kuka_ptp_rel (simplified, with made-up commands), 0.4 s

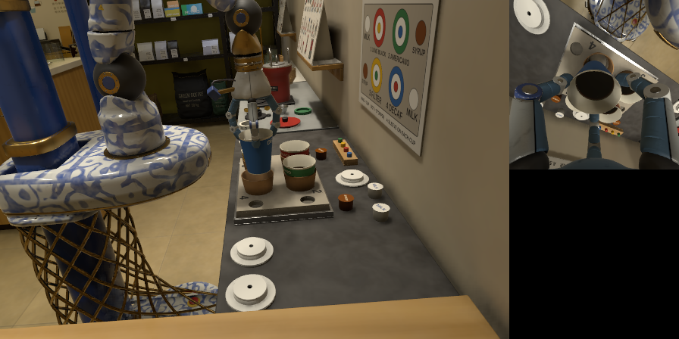R joints 8 5 -1 136 -1 38 -98, 355 -48 179, 0 -1 -100, 0 100 -1, 71, tips 0 -43 146, 38 22 147, -38 22 146. Torso joints 529. Base. Camera 369 -808 453, -3 90 -43, 100 -1 -9

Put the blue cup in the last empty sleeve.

PTP_REL {A1 -0.37, A2 0.30, A3 0.45, A4 1.24, A5 0.36, A6 -1.47, A7 0.59}
GRIP(56.5)
